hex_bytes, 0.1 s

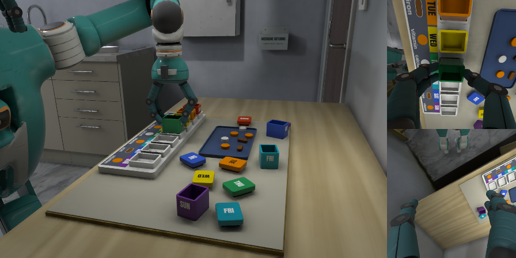R -320 3 468, 0 100 0, 68 0 73, 126, tips 0 -75 146, 12 74 147, -12 74 147. L -58 237 769, 0 100 -1, 96 -1 -29, 41, tips 0 29 145, 12 -29 146, -12 -29 146. Base. Camera 310, -1 33 94, 100 3 0

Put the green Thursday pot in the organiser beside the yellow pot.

8008008008008008000008008008008008008008008008007FD800821800800800C9E800800800800800800800800800800800800
